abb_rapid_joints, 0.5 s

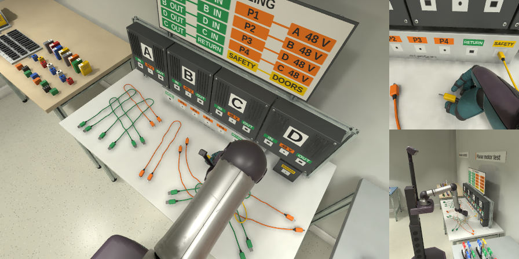R joints 1 78 12 91 -15 -36 38, 608 170 814, 14 56 -82, 97 -24 0, 13, tips 16 27 124, 15 66 125, 7 43 74, -10 40 66, -21 39 60. Torso joints 826. Base. Camera 157 -40 1760, 46 32 -83, 60 -80 3
MoveAbsJ [0.6,78.3,11.9,91.3,-14.6,-35.6,38.3], vmax, fine, tool0;
g_MoveTo 12.9;
Set_thumb [15.6,27.1,124.1];
Set_index [15.1,66.5,125.4];
Set_middle [6.5,43.5,74.2];
Set_ring [-9.8,40.3,65.8];
Set_little [-21.5,38.9,59.7];
Set_torso [825.8];
Set_base [0.0,0.0,0.0];

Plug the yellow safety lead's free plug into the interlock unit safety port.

MoveAbsJ [0.5,78.5,11.8,91.2,-14.5,-35.6,38.2], vmax, fine, tool0;
g_MoveTo 2.9;
Set_thumb [14.7,33.6,124.2];
Set_index [15.3,57.6,125.7];
Set_middle [6.5,43.6,74.4];
Set_ring [-9.8,40.3,65.9];
Set_little [-20.9,39.5,58.9];
Set_base [0.2,0.1,0.0];
